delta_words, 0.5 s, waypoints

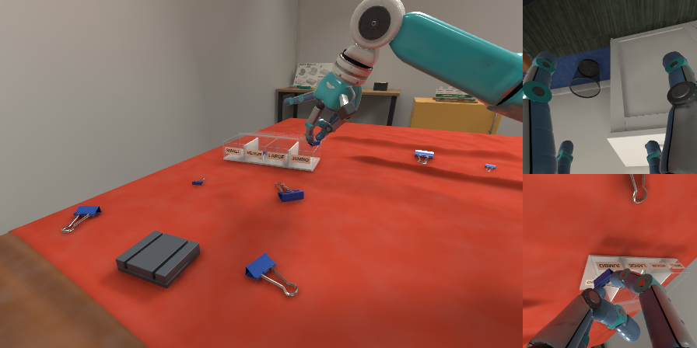R 109 121 509, -29 89 36, -56 -46 68, 63, tips 0 24 85, 10 0 124, 0 100 105, -16 0 126. L -480 46 3, -28 93 24, 4 26 -97, 126, tips 0 73 123, 73 0 123, 0 -73 123, -73 0 123. Base. Head -43 22. Camera 951, 0 37 93, 100 0 0

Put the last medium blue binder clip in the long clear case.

R left 69 down 3 away 72 cw 30 open 1i489500494m500500501r510500495 L right 0m500500500 B500500500
